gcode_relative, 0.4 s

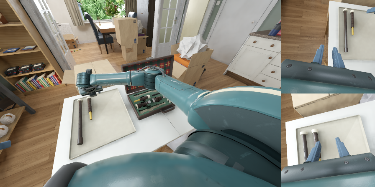R 637 -62 124, 57 -9 -82, -15 -99 1, 43. L 432 256 219, 58 -19 -79, -32 -95 -1, 25. Base. Head -35 43. Camera 97 -47 539, 60 -41 -68, -57 -82 0

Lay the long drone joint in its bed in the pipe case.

M100 (base) -4.1 51.4 0.0
